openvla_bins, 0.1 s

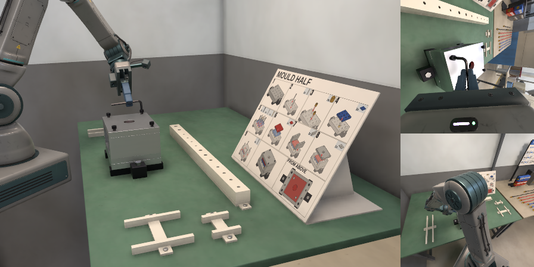R -223 -101 1192, 28 80 -52, 14 -57 -81, 5. Base. Camera 1263, -3 -96 -29

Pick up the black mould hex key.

128 128 129 122 129 128 0 128 128 128
